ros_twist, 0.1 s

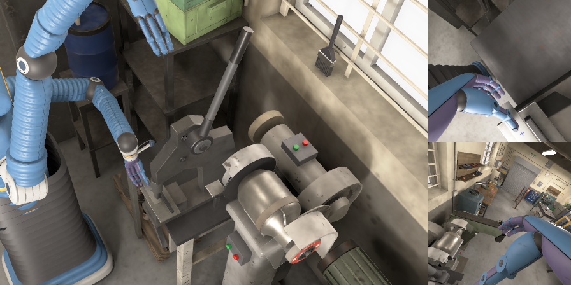R 468 -455 1948, 28 -6 -96, -20 -98 0, 116, tips 15 -27 139, 23 111 142, 6 111 142, -11 111 137. L 470 -255 922, 8 -74 -67, 7 -66 74, 62, tips 15 -3 143, 23 -80 142, 6 -80 142, -10 -80 137. Camera 23 -1347 2801, 36 48 -80, 85 -52 6

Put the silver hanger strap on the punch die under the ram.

right_twist: {linear: {x: -0.003, y: 0.007, z: 0.002}, angular: {x: 0.00, y: 0.00, z: 0.00}}
right_gripper: {position: 0.116}
right_thumb: {thumb_x: 0.000, thumb_y: 0.000, thumb_z: 0.000}
right_index: {index_x: 0.000, index_y: 0.000, index_z: 0.000}
right_middle: {middle_x: 0.000, middle_y: 0.000, middle_z: 0.000}
right_ring: {ring_x: 0.000, ring_y: 0.000, ring_z: 0.000}
left_twist: {linear: {x: -0.008, y: -0.001, z: -0.019}, angular: {x: 0.00, y: 0.00, z: 0.00}}
left_gripper: {position: 0.062}
left_thumb: {thumb_x: 0.000, thumb_y: 0.000, thumb_z: 0.000}
left_index: {index_x: 0.000, index_y: 0.000, index_z: 0.000}
left_middle: {middle_x: 0.000, middle_y: 0.000, middle_z: 0.000}
left_ring: {ring_x: 0.000, ring_y: 0.000, ring_z: 0.000}
